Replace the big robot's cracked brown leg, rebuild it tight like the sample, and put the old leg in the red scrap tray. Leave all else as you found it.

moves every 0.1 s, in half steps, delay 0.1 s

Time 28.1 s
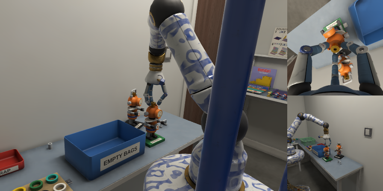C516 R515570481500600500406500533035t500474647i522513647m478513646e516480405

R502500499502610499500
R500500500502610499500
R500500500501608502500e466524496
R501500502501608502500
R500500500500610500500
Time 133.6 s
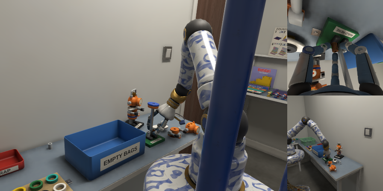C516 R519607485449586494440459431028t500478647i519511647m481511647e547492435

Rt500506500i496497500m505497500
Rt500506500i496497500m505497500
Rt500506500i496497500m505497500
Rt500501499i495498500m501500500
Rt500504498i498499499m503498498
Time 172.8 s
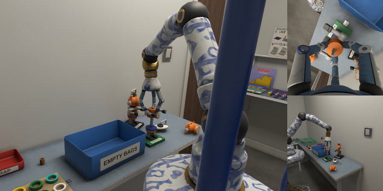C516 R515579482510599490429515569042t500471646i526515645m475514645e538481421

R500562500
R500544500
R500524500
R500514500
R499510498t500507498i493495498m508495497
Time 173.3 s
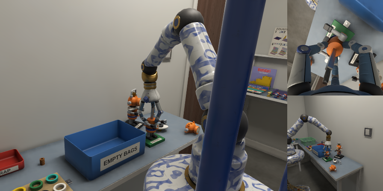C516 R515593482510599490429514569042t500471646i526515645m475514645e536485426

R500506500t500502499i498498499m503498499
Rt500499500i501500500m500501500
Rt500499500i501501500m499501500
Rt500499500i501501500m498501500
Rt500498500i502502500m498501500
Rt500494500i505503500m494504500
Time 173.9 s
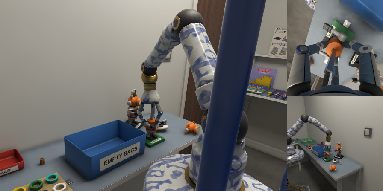C516 R515594482510599490429514569047t500468646i528516645m473515645e536486426

Rt500492501i506503501m494504501
Rt500492501i504502501m495503501
Rt500497501
Rm498501500
Rt500501500i501501500
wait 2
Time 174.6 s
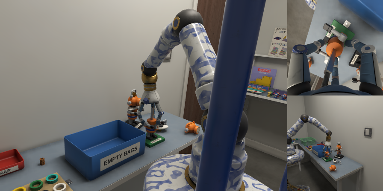C516 R515594482510599490429514569062t500461647i533519646m467520646e536486426

R500488500
R500472500
R500450500
R500434500
R500424500
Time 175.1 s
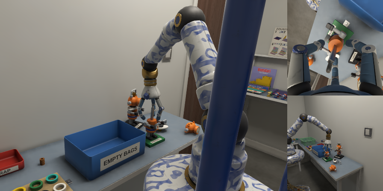C516 R515586482510599490429514569062t500461647i534520646m466520646e537484424

R502424499
R500430500
R500440503500502500500t500497500i503501500m497501500
R506464513503508500500t500495500i504502500m496502500
R513494526504516502500
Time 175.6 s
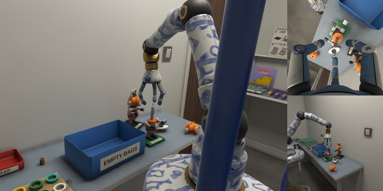C516 R515570482510599490429514569063t500460647i534520646m466520646e539478418

R521528542505524503500
R527554555507530502500
R531570565508532504500
R534576565509532505500
R533582563509532505500
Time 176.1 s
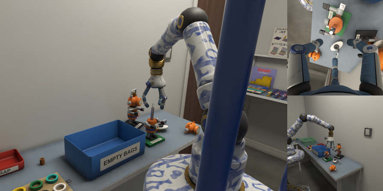C516 R521580495505600494448508585071t500456647i537521646m463521646e540484426

R529584561508530504500
R526582554508528504500
R522574544508526504500
R515556529507518505500
R509536518505510503500
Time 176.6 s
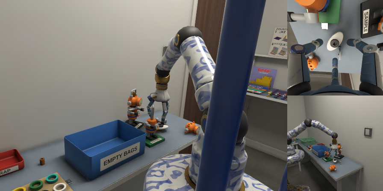C516 R528600509501600498471502596071t500456647i537521646m463521646e541498439

R505516506503506500500
hold
R500500500
hold
R500502500
R502510499
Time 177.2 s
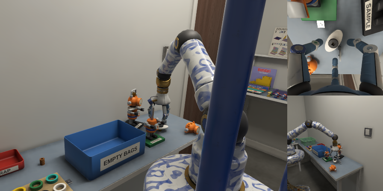C516 R529603511500600500474500597071t500456647i537521646m463521646e541501441

R502522499
R502536499
R502542499t500503500i498499500m502499500
R502534499t500505500i496498500m504498500
R502524499t500505500
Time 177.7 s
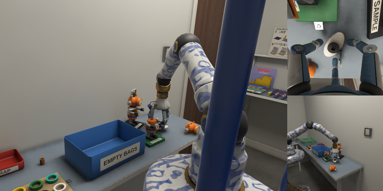C516 R529611510500600500474500597069t500457647i537521646m463521646e541504443

Rt500502500i497498500
Rt500501500i499499500
R500500500t500503500i497498500m503498500
hold
Rt500505500i496498500m503498500
Rt500505500i496498500m504498500
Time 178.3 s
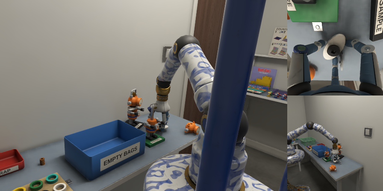C516 R529613510500600500474500597058t500463647i532518646m468519646e541505444

Rt500501500i496498500
Rt500502499i498498499
Rm502498499
Rt500503499
hold
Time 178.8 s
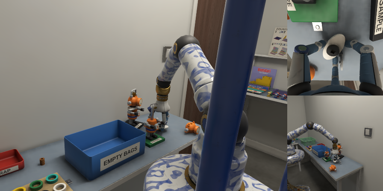C516 R529613510500600500474500597055t500464647i530518646m470518646e541505444

hold
R500496500t500505499i497497499m503497499
R500494500i496497499
R500490500i496496499m504496499
R499484498497500500500t500505499
R497470497497498500500
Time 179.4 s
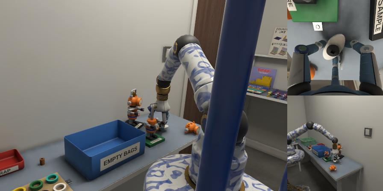C516 R529612510500600500474500597054t500465647i530517646m470518646e541505443

R493456495497494500500
R489438486497486500500
R484422480499480498500
R477408472500476500500
R472400466498476501500
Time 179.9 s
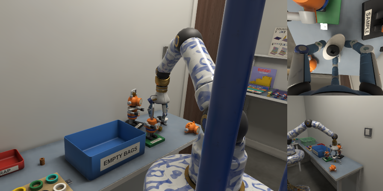C516 R527599508501600498466502594054t500464647i530517646m470517646e541498439

R470398463497474500500
R470400460499474498500
R471408454499474498500
R472420446498474501500
R474446439498476501500m502496500
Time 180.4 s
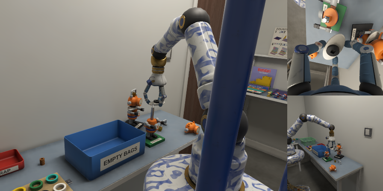C516 R520573497501600499445502584054t500464647i530517646m470517646e541483425

R476472435497478500500
R482496445499482498500
R489510460500486500500
R495516478501492502500
R500514490501496504500
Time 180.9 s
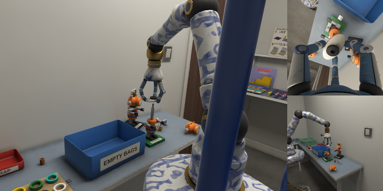C516 R514567483502600499431502572054t500464647i529517646m470517647e542475413

R500508497i498496500m503496499
hold
hold
R500502500
R502506499500498500500
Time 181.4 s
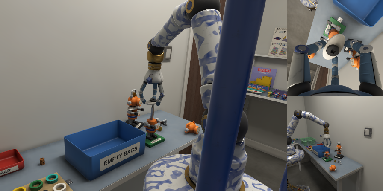C516 R514569482500600500429500571054t500464647i530517647m470517647e543474413

R502508499
R500506500
R500506500
R500506500
hold
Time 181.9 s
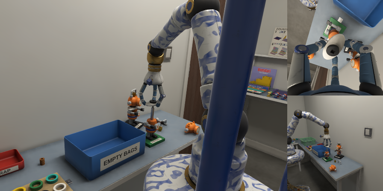C516 R514571482500600500429500570054t500464647i530517647m470517647e543474413

hold
hold
R500506500
R500512500
R500516500
R500516500
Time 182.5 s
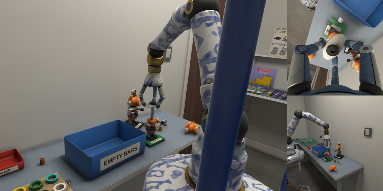C516 R514573482500600500429500570054t500464647i530517647m470517647e543475414

R500516500
R500516500
R502514499
R502514499
R500514500
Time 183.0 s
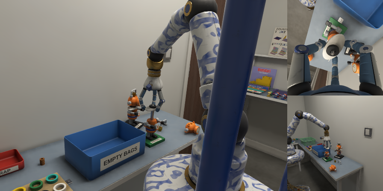C516 R514577482500600500429500570054t500464647i530517647m470517647e542476416

R500516500
R500524500
R502534499
R500542500
R500542497
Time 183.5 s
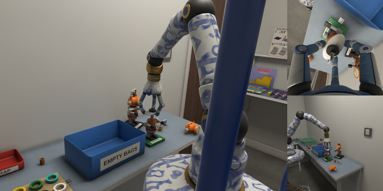C516 R514583482500600500429500570054t500464647i530517647m470517647e541478418

R500532497
R500520500
R500512500
R500510500t500504499i498497499m502497499
Rt500501500i499499500m501499500
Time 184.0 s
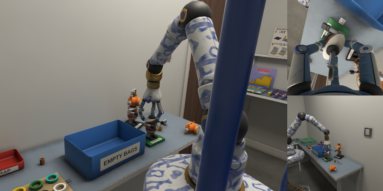C516 R514591482500600500429500570054t500464647i530517647m470517647e540480421

Rt500499500i501500500m499500500
Rt500499500i502501500m499501500
Rt500498500i502501500m498501500
Rt500498500i503501500m497501500
Rt500495500i506503500m494503500
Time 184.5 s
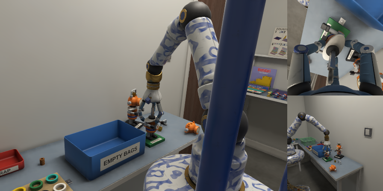C516 R514591482500600500429500570058t500462647i531518647m469518647e540480421

Rt500494500i507504500m494504500
Ri505503500m495503500
hold
hold
hold
R500488500
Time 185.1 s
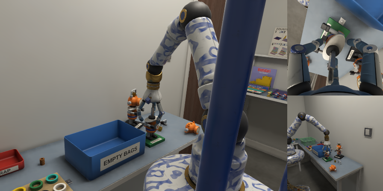C516 R514591482500600500429500570071t500456647i538522647m462522647e540480421

R500474500
R500452500
R502436499
R500426500
R500426500
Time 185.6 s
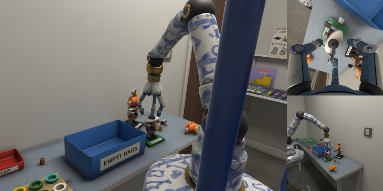C516 R514580482500600500429500570072t500456647i538522647m462522647e542477417

R504432505500496500500
R510440512500492500500t500497500i502502500m498501500
R526458533500480500500i503502500m497502500
R545478549499468498500
R563502559499460498500
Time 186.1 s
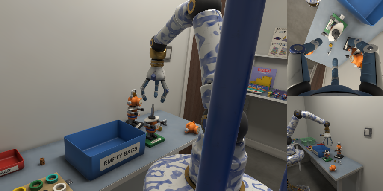C516 R518565486499600500422499562076t500454647i540523647m460523647e544474413

R575524558500458500500
R582542547500458500500
R583552539500460500500
R583556533502460499500
R582560532502462499500
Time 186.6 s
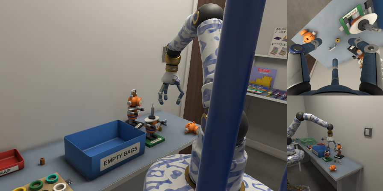C516 R538574499499600499405500530078t500453647i540524647m459524647e552481424

R582560529500462500500
R582562529500462500500
R582562529502462499500
R579560528502462499500
R571558528500464500500
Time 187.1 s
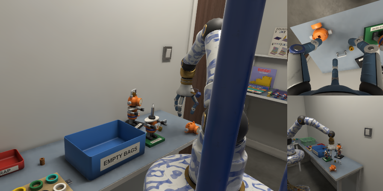C516 R560590508500600500400500495078t500453647i540524647m459524647e563490434

R560554526500470500500
R541540519502478499500
R524524511502486499500
R511510504
R504502502
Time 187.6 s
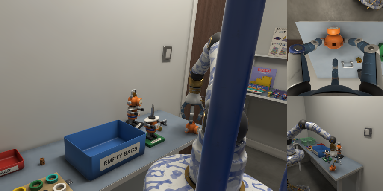C516 R572601513500600499403500474078t500453647i540524647m459524647e571500441

R500500500
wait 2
R500508500
R500518500
R502530499
R502538499
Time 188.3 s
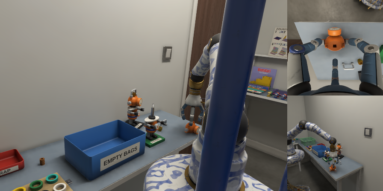C516 R572604513500600500403500474078t500453647i540524647m459524647e571502441

R503540500
R500536500t500503500i498498500m502499500
R500526500t500505500i496497500m504497500
R500518500t500505500
R500510500t500505500i496498500m504498500
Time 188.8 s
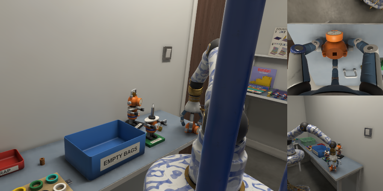C516 R572613513500600500403500474072t500457647i538522647m461522647e572506444

Rt500502500
Rt500505499i494497499m506497499
Rt500504500i496498500m504498500
Rt500505500i496498500m504498500
Rt500499500i501500500m504498500
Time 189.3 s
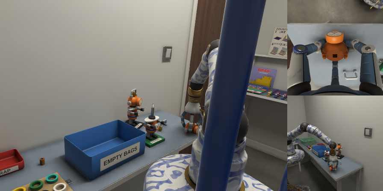C516 R572613513500600500403500474060t500462647i533519646m467519646e572507444

Ri501500500m504498500
Rm504498500
Rt500501500m499500500
Rt500505499i495497499m504498499
Rt500506499i493497499m505497499
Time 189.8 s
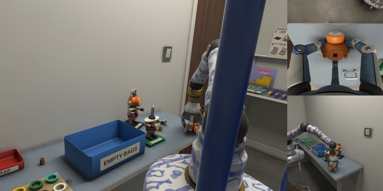C516 R572613513500600500403500474059t500462647i534519646m470517647e572507444

hold
Ri494497499m505497499
hold
Ri495497499
hold
Rt500505499i493496498m507496498
R500496500t500509498i489493497m511494496
R500494500t500510498i488493497m512493496
R500490500
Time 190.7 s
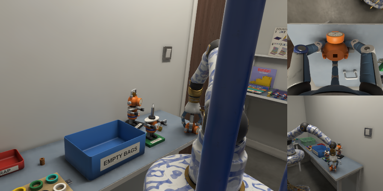C516 R572613513500600500403500474055t500464646i532518646m471516646e572507444

R499484498i488493496
R493472495
R487458490m512494496
R471444483
R453436474
